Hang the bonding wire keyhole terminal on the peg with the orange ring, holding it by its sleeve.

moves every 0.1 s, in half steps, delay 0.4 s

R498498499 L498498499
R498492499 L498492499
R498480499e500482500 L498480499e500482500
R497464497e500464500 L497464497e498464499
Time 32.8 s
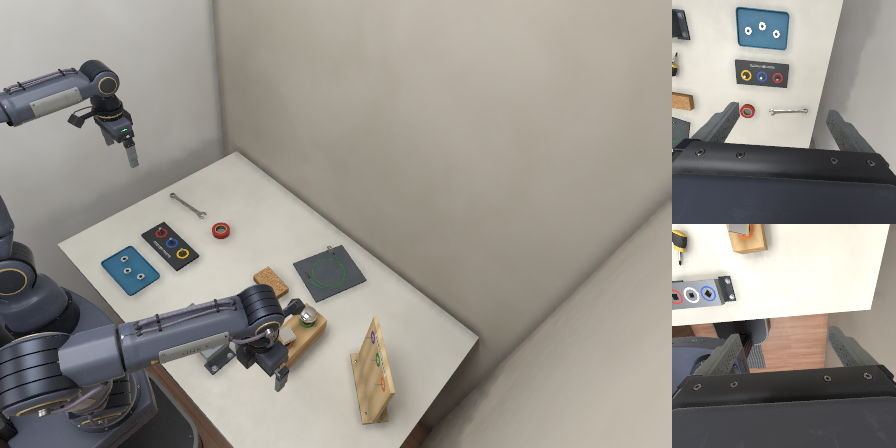C548 R488720343500600500576500435110e418654308 L375712484500600500425500566110e323655426

R497452497e498454499 L497452497e498454499
R497452497e500456500 L497452497e500456500
R498464499e502458501 L498464499e500458500
R500480500e502472501 L498480499e500472500
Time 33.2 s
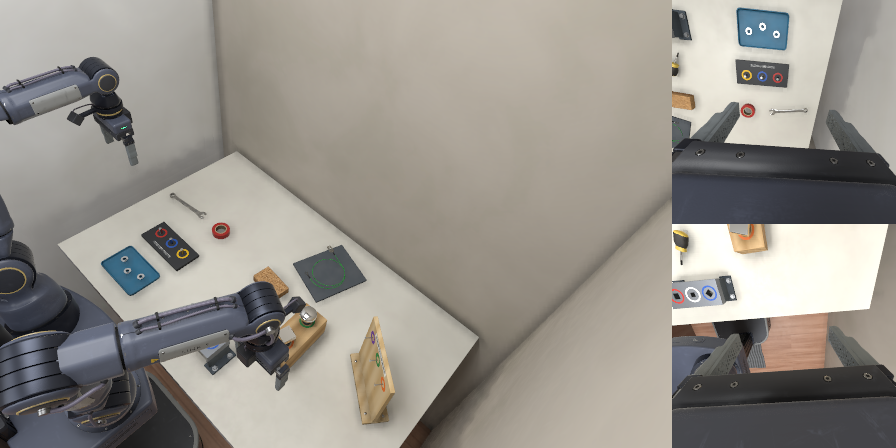C548 R488718343500600500576500435110e418653308 L376709484500600500425500566110e323654426

R498494499 L498494499
hold
hold
hold
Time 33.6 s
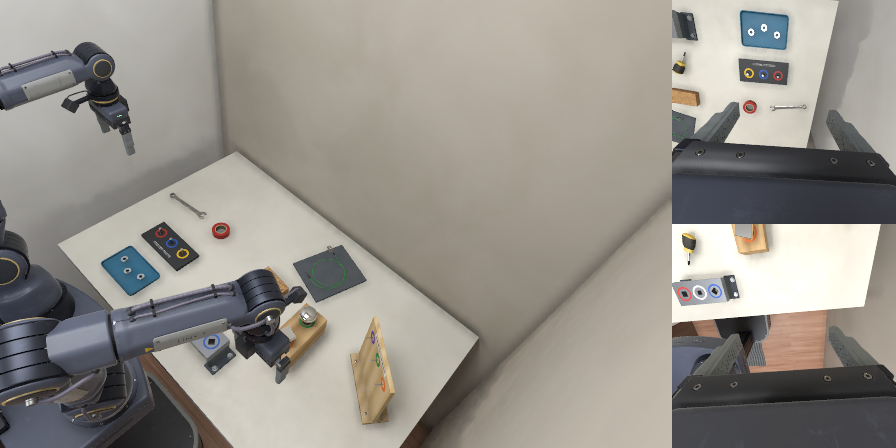C548 R488709343500600500576500435110e418644308 L375700484500600500425500566110e323645426

hold
B500501496
B501503489
B502505479
B503507470
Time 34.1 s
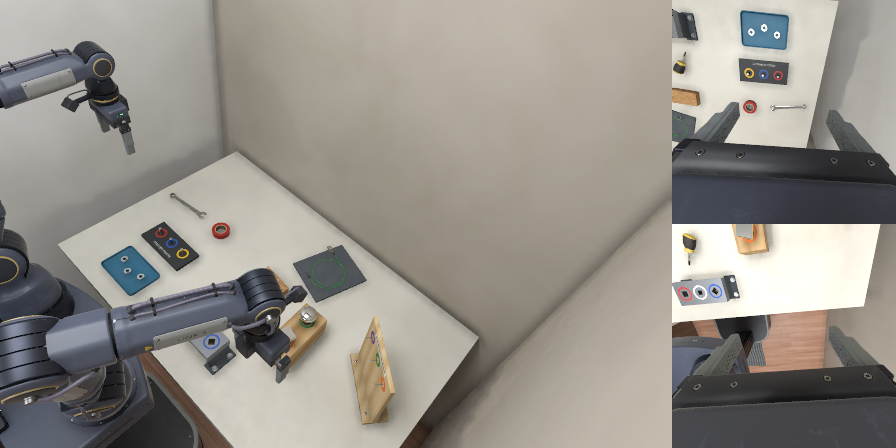C548 R488709343500600500576500435110e418642308 L375700484500600500424500566110e323644426

B505509460
B506511452
B506513444
B507515436
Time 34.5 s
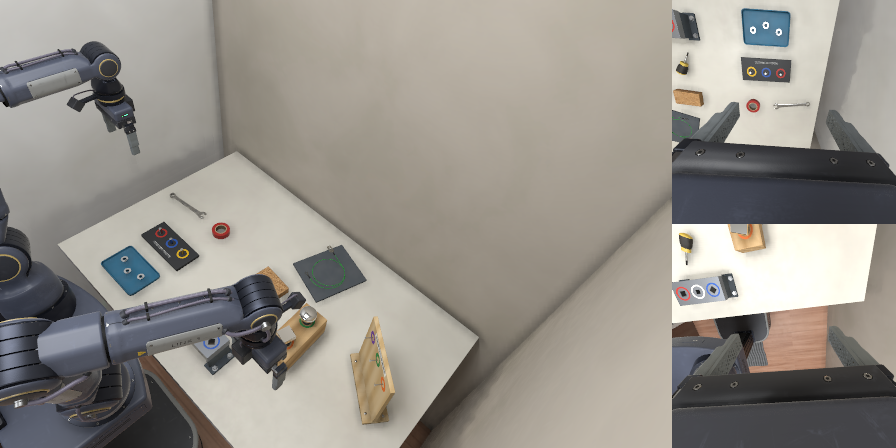C548 R487709339500600500573500431110e416642307 L380700484500600500427500569110e325644428

B508517429
B509518423
B509518420
B509519417
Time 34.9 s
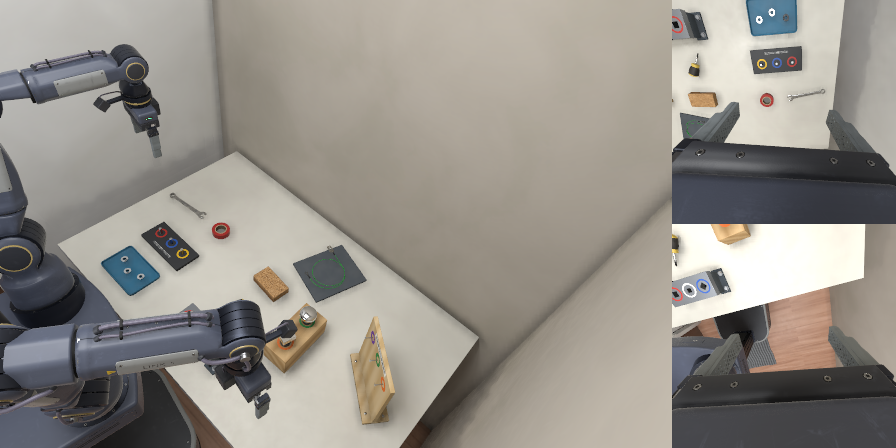C548 R482709326500600500562500422110e408642305 L397700485500600500438500578110e333644436

B510520414
B510520415
B510520415
B510519417
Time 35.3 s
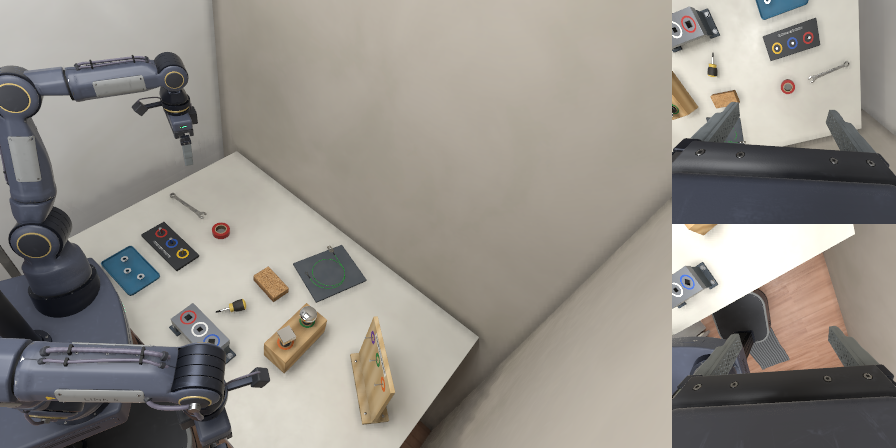C548 R469709307500600500543500410110e394642303 L422700482500600500457500590110e349644448

B509518421
B509518423
B508517429
B507515434
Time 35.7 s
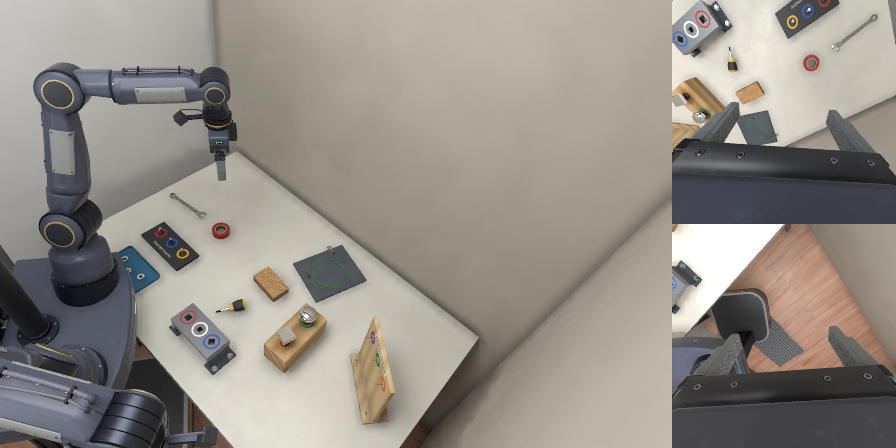C548 R452709291500600500520500402110e377642305 L449700471500600500480500598110e369644456

B506513443
B506512449
B505510458
B503507468
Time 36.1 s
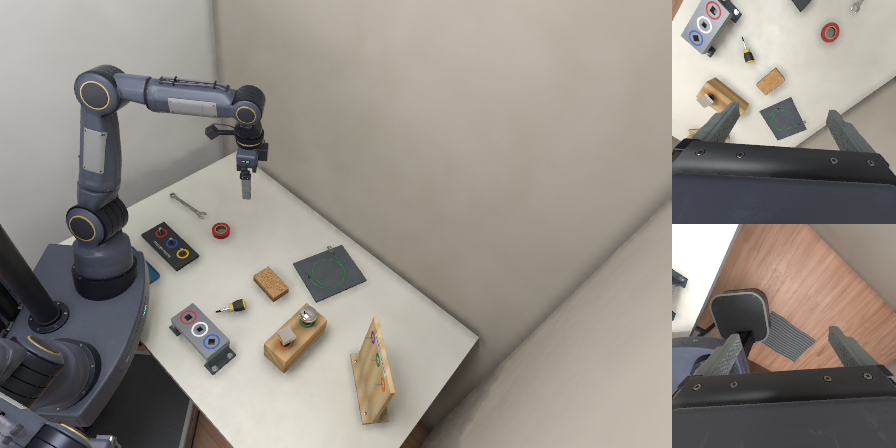C548 R433709280500600500498500400110e363642311 L469700457500600500502500600110e389644460

B502505477
B501503487
hold
hold
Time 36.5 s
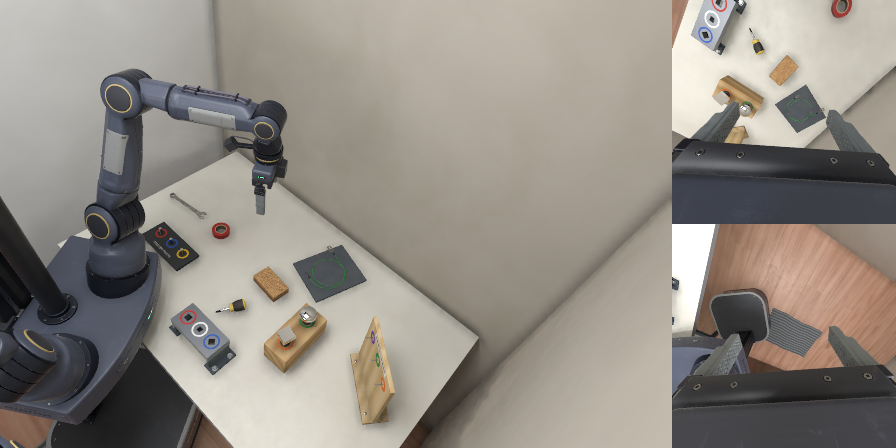C548 R421709275500600500485500401110e355642316 L481700446500600500516500599110e402644459

hold
hold
L511516512500504500460
L527534523500508500460
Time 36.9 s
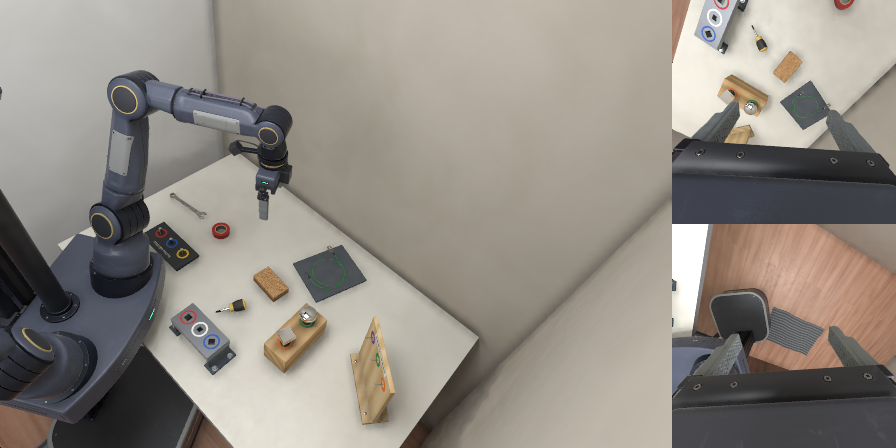C548 R417709274500600500481500402110e352642317 L483700443500600500519500598110e406644459

L545554536500512500460
L556566545500516500500
L564574552500520500460
L567580554500524497460
L568582556500528497460
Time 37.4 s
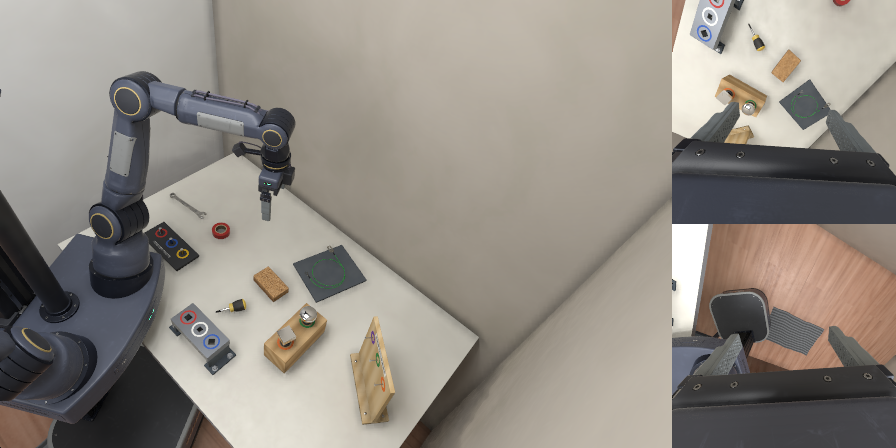C548 R417709274500600500481500402110e352642317 L485704445500600500521500598110e408644458

L565580553501528498460
L568580553501530498500
L568582553501530498500
L568582556500530497500
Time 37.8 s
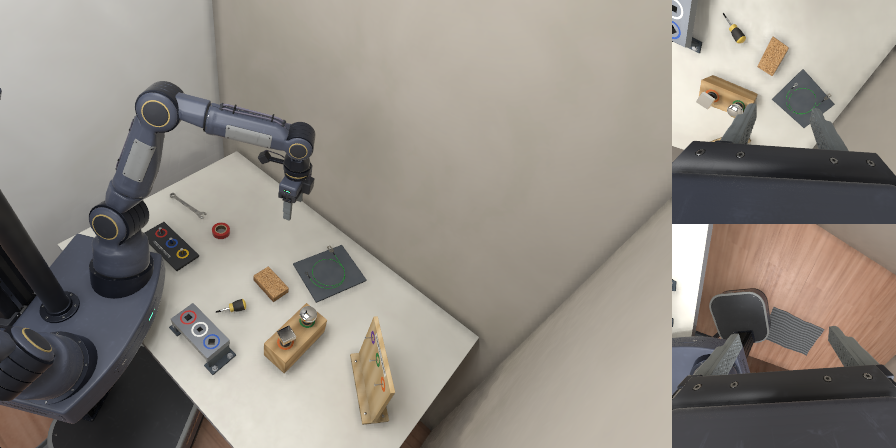C548 R417709274500600500481500402110e352642317 L499719455499600500535500594060e421649457

L568582553498530499500
L563584549498530499500
L557594544501530498500
L548600539501528498500
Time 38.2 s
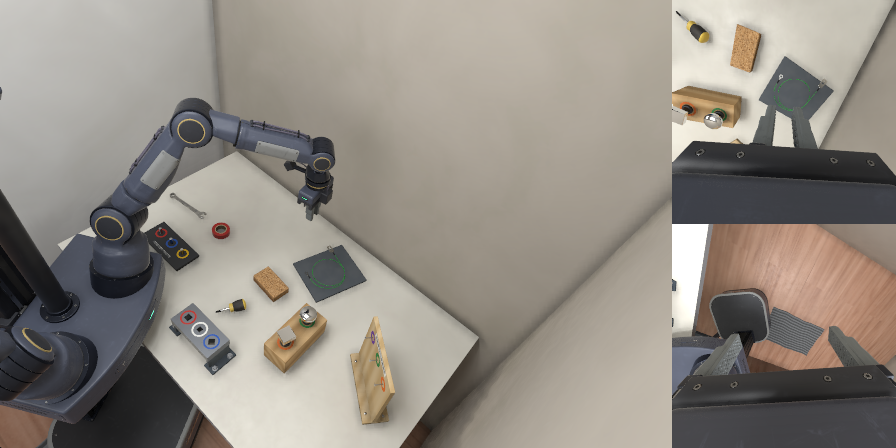C548 R417709274500600500481500402110e352642317 L513736466499600500554500584020e437659458

L541606532501528498500
L533608526500524497500
L527610518500522497500
L520598514501518498500
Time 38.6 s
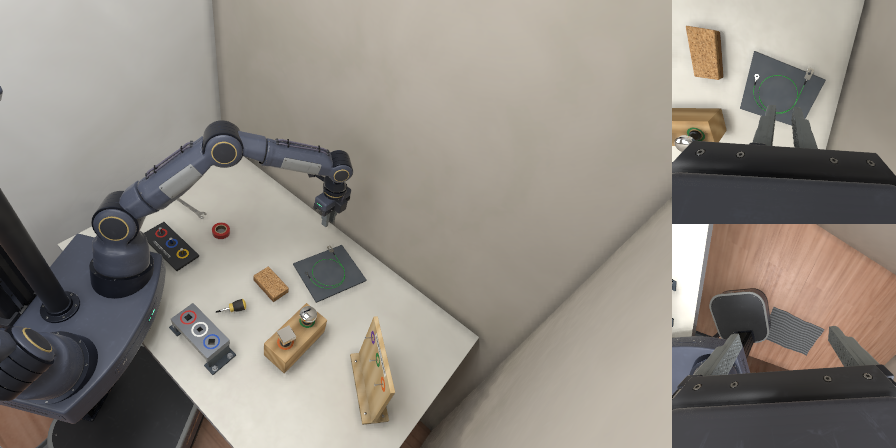C548 R417709274500600500481500402110e352642317 L526754476499600500570501571020e452676462

L513580509501514498500
L508558506
L503540503
L502520501
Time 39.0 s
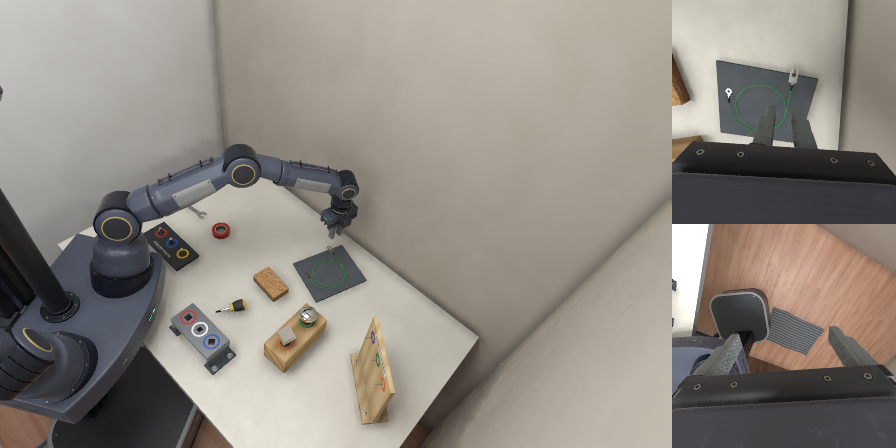C548 R417709274500600500481500402110e352642317 L534777482500600500582500557020e461695465

hold
hold
hold
hold
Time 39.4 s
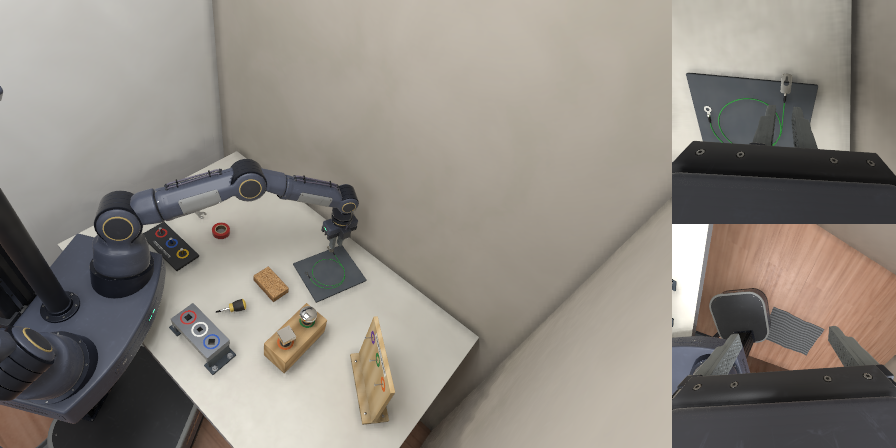C548 R417709274500600500481500402110e352642317 L536791484500600500585500552020e464706466

hold
L497496497
hold
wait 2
L497512500
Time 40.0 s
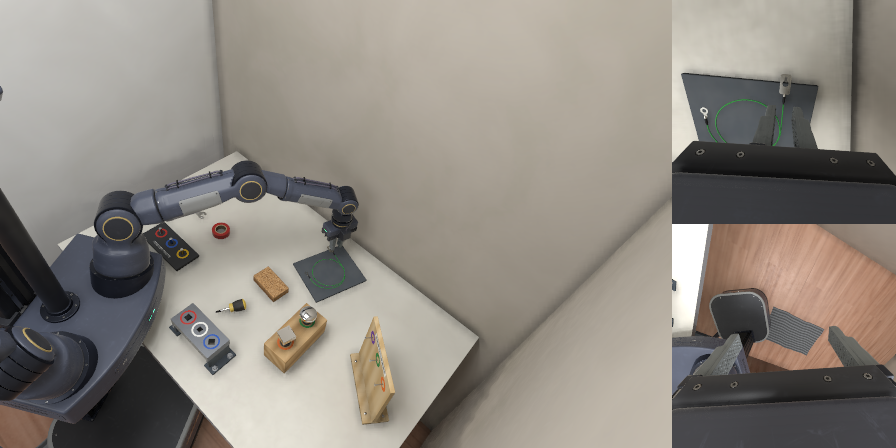C548 R417709274500600500481500402110e352642317 L536792484500600500585500552020e464707466

L498526499500502500500
L498536499
L498536499
L497532500
L498526499
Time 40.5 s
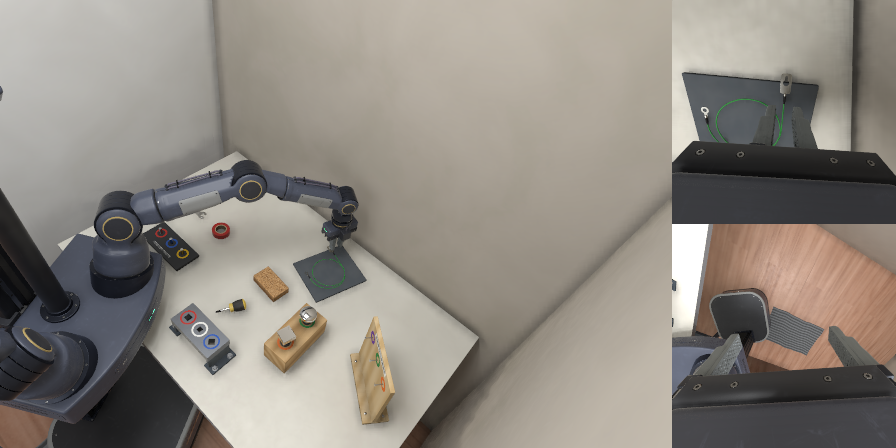C548 R417709274500600500481500402110e352642317 L536792483500600500585500552020e464707466

L498518499
L498510499
hold
hold
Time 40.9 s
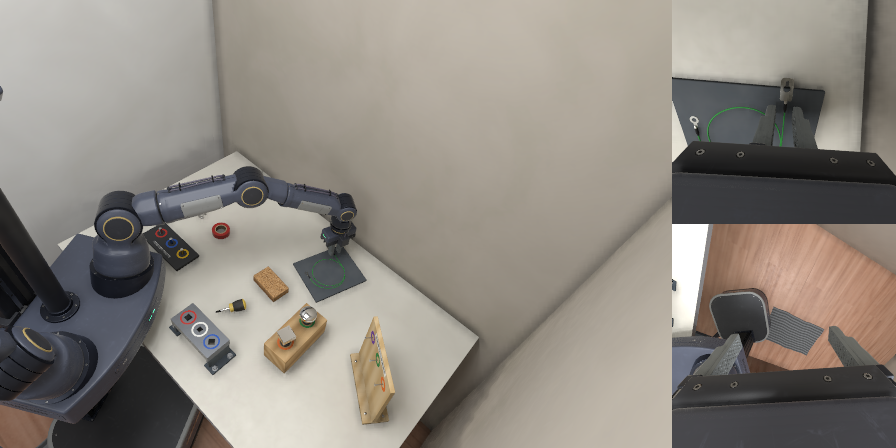C548 R417709274500600500481500402110e352642317 L536800483500600500586500551020e465712466

L497502500499502502480
hold
L497502500500500500500
hold
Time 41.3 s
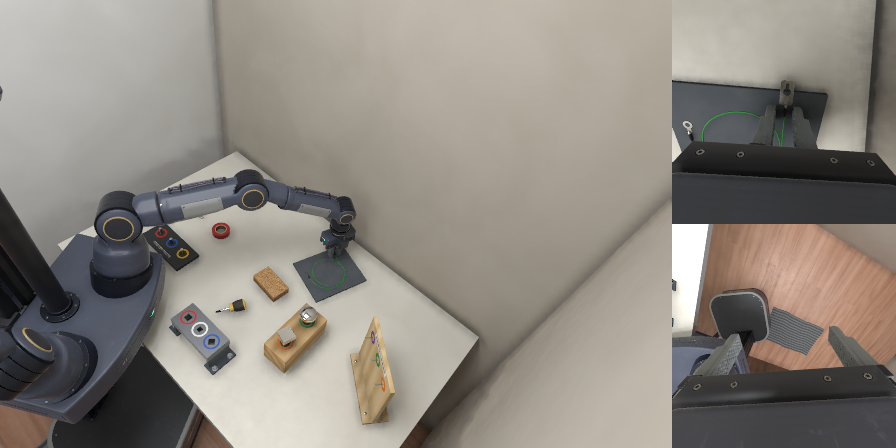C548 R417709274500600500481500402110e352642317 L536803483500600500586500551020e465715466

hold
hold
L497494497
L496484499
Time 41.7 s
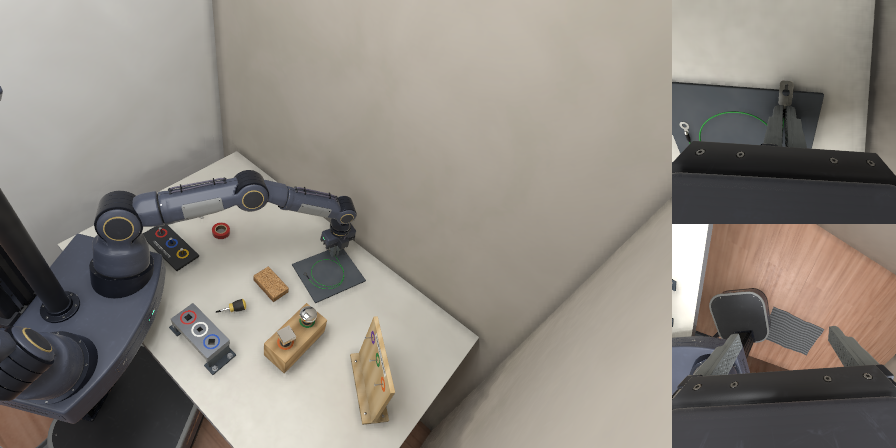C548 R417709274500600500481500402110e352642317 L536803483500600500586500551003e465715466

L498462499
L497442500
L499430502
L497428500
L497444500
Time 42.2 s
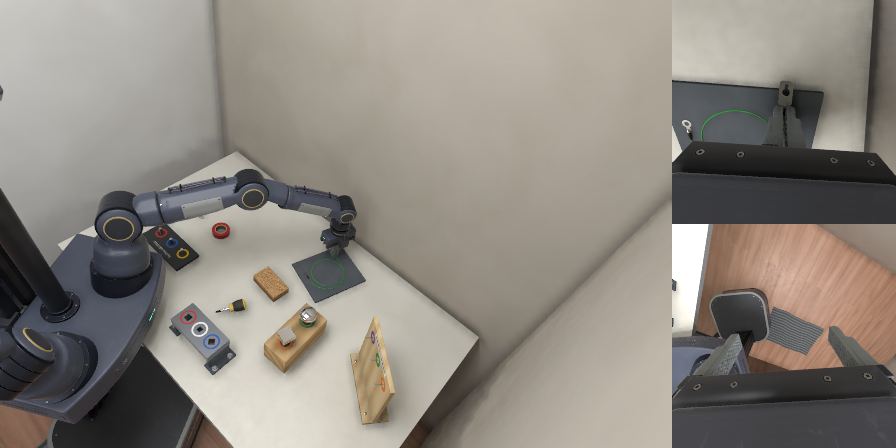C548 R417709274500600500481500402110e352642317 L536801483500600500586500551002e465714466

L498470499
hold
hold
hold
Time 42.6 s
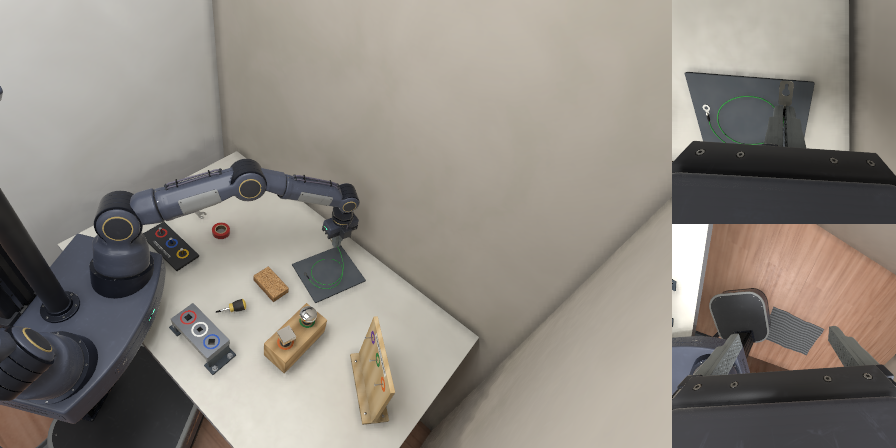C548 R417709274500600500481500402110e352642317 L536789483500600500586500551002e464705466

L495474496
L495448490
L493422471
L489414451
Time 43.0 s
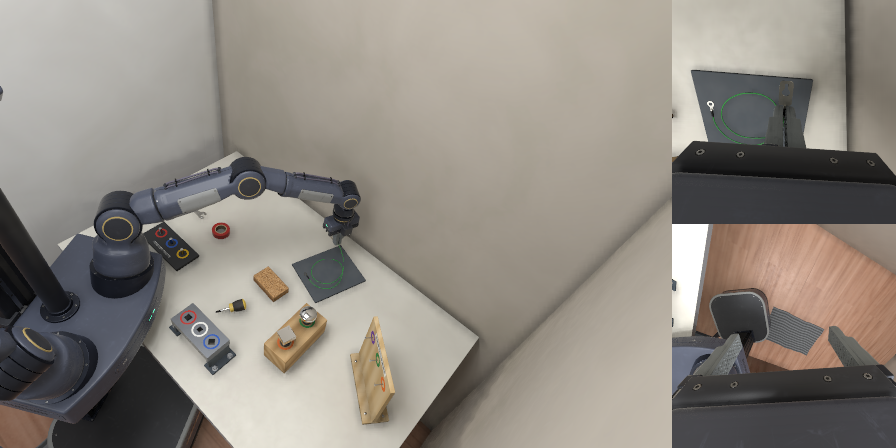C548 R417709274500600500481500402110e352642317 L536785483500600500586500551002e463704466

L487410429505508504500
L485422416510516506500
L490436404521528510500
L492446401529538512500
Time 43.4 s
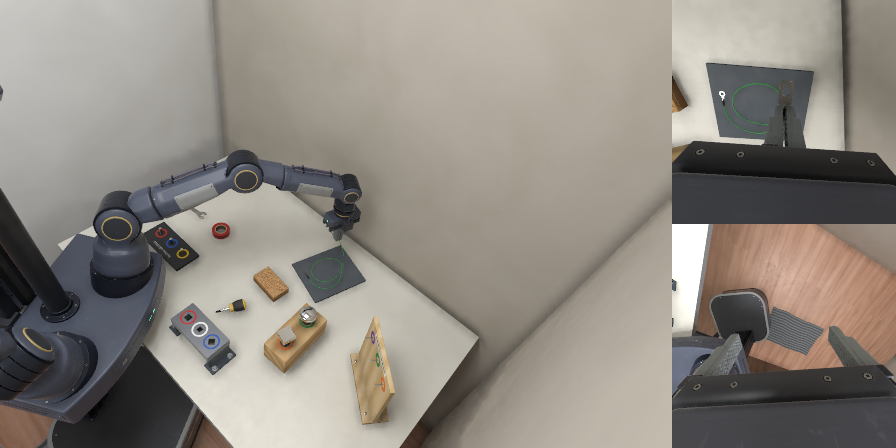C548 R417709274500600500481500402110e352642317 L536774479500600500586500551002e462697465

L497460405532544512500
L501470409535544509500
L503480416535544506500
L505482420534544503500
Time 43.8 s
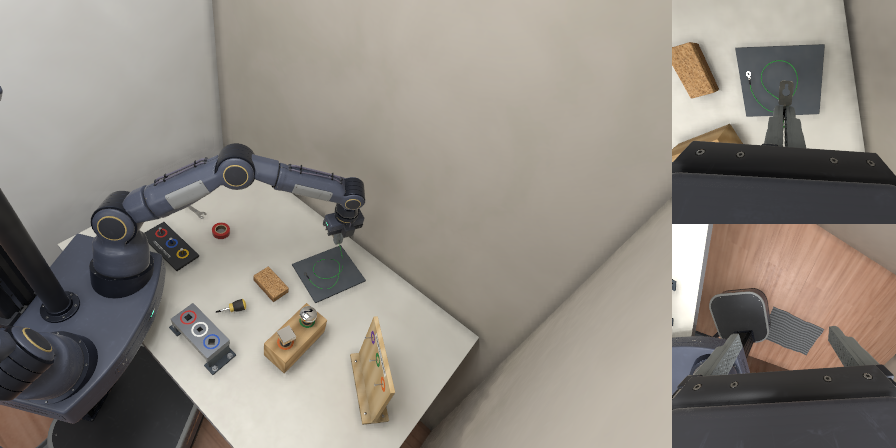C548 R417709274500600500481500402110e352642317 L534759461496599511593500538002e459684454

L505484423534544500500
L507484421537544497500
L504488422536544494500
L505488426535544490500
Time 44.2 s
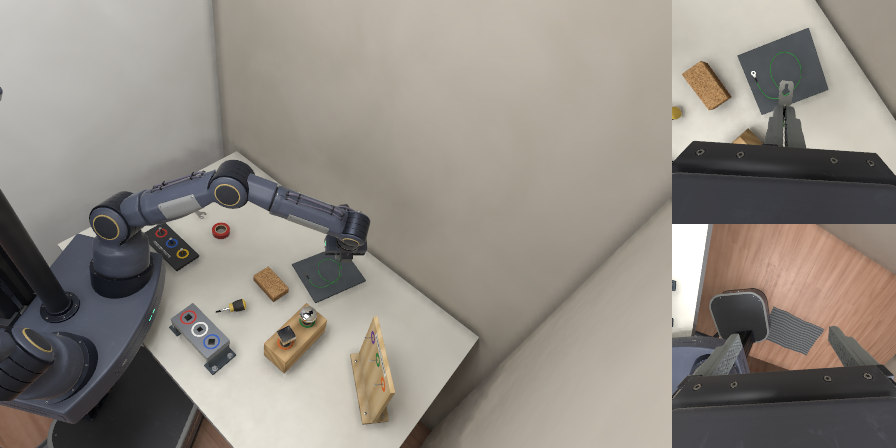C548 R417709274500600500481500402110e352642317 L534753443498593536600500506002e460681436

L505488423533546489500
L505488423533544486500
L505490420531544482500
L505490420530544481500
